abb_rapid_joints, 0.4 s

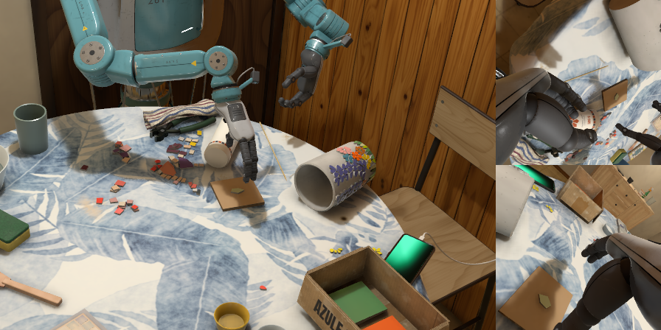R joints 69 14 -60 78 21 -84 62, 644 -96 852, 2 -1 -100, 98 -21 2, 96, tips 15 -20 119, 21 114 120, 4 114 121. L joints 31 36 -22 107 78 -68 130, 521 116 898, 26 -97 2, -13 -2 99, 29, tips 15 -25 125, 21 -69 125, 4 -69 125. Torso joints 246. Camera 1779 -902 1904, -64 47 -61, 55 83 7
T_ROB_R: MoveAbsJ [69.1,14.3,-60.0,78.4,21.1,-84.4,62.2], vmax, fine, tool0;
T_ROB_R: g_MoveTo 96.0;
T_ROB_R: Set_thumb [14.9,-19.8,118.8];
T_ROB_R: Set_index [21.0,113.6,119.6];
T_ROB_R: Set_middle [4.1,114.1,120.9];
T_ROB_L: MoveAbsJ [31.4,36.5,-21.5,107.0,78.4,-67.8,129.7], vmax, fine, tool0;
T_ROB_L: g_MoveTo 29.2;
T_ROB_L: Set_thumb [15.2,-24.8,124.6];
T_ROB_L: Set_index [21.2,-69.1,125.3];
T_ROB_L: Set_middle [3.5,-69.0,124.9];
Set_torso [246.1];

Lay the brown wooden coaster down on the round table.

Stop;
